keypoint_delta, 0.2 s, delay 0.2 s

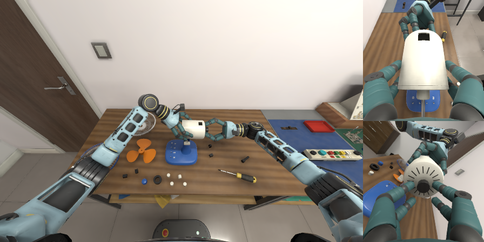R 126 465 379, -99 5 9, 1 -76 65, 33, tips 19 -25 131, 19 25 131, -19 25 131, -19 -24 131. L 28 448 367, 71 70 -1, -2 1 -100, 77, tips 19 46 130, 19 -47 131, -19 -48 131, -19 48 131. Base. Head 0 47. Camera 682, 0 73 68, 100 0 0

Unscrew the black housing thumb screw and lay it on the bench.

R500503495499465469500549497t500500500i500500500m500499500r500500500 L500502501499501513500502483t499466495i504548488m504548489r504453490 B500500500
